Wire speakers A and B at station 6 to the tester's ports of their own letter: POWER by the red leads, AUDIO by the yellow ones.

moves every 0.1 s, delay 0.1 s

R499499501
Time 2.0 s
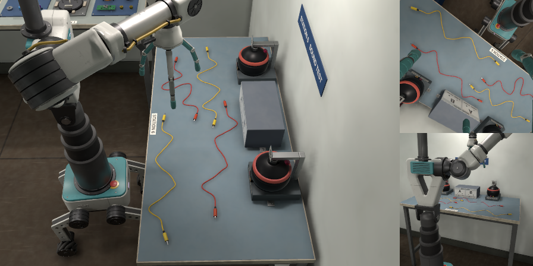C550 R479691456500600500490500599175t500404700i583548700m417548700e425621386

B499504500
B495515500
B491529500
B487542500
B484551500
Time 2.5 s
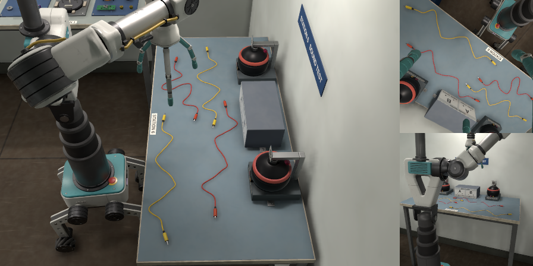C550 R476691462500600501490499599175t500404700i583548700m417548700e423620392

B483556500
B483555499
B484551499
B486543500
B489532500
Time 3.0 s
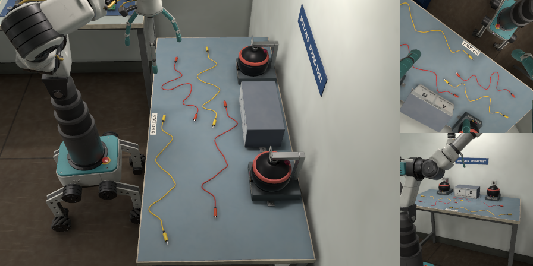C550 R463691495500600499490501599175t500404700i583548700m417548700e411620421

B493519500
hold
hold
Rt500504500i496498500m504498500 B500500500
Rt500507500i493496501m507496501
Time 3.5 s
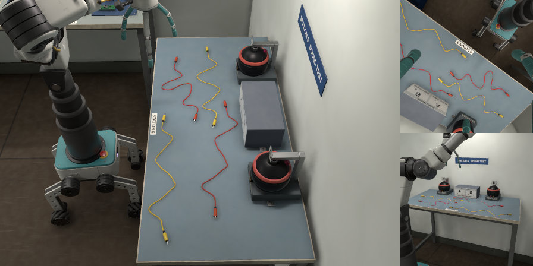C550 R461691498500600500490500600175t500405700i582547700m418547700e406622427

Rt500513502i487493503m513493503
Rt500516503i486492503m514492503
Rt500516502i487493502m513493502
Rt500513501i490494501m510494501
Rt500510500i492495500m508495500
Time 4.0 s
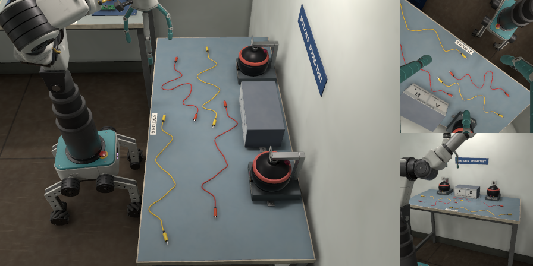C550 R460691500500600500490500599136t500426702i565538703m435538703e406621429

Rt500510499i492495499m508495499
R499499500t500509499i493496499m507496499
Rt500509498i493496498m507496498
Rt500509498i493496498m507496498
Ri493496498m507496498
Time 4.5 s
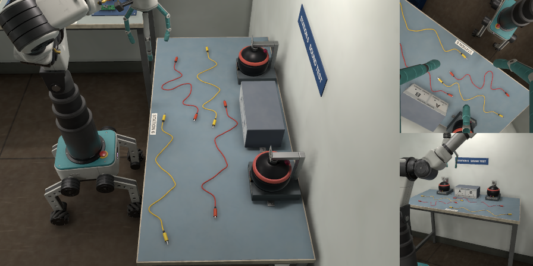C550 R460691500500600500490500599104t500443700i551529701m449529701e406621429

hold
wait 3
R497498502
hold
hold
hold
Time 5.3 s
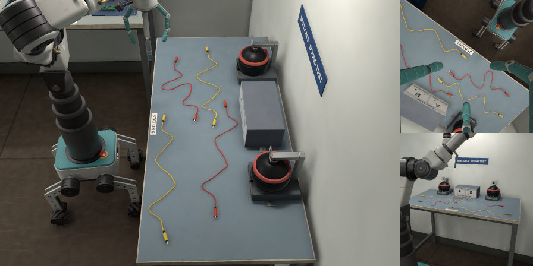C550 R460691500500600500490500600095t500446700i547527700m453527700e406621429

hold
R502502496498500500500t500505500i496498500m504498500
R507507489496499499500t500511500i491495500m509495500
R514515476493498499500t500512500i490494500m510494500
R521522465491498499500t500512500i490494500m510494500
R526528457489497499500t500512500i490494500m510494500e508513491
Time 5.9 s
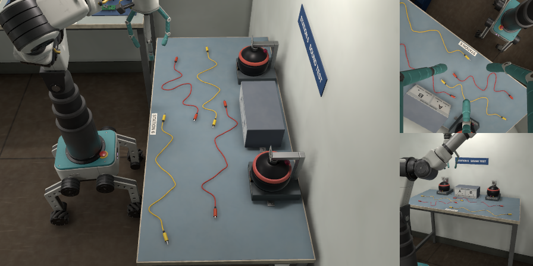C550 R462693496501600496489504599077t500456700i539523700m461523700e406621429

R528531453488497498500t500512500i489494500m511494500e509515491
R528532451488497498500t500512500i489494500m511494500
R528533451488497498500t500512500i489494500m511494500
R528534451488498497500t500512500i489493500m511493500
R528535452488498497500t500502499i497498499m503498499
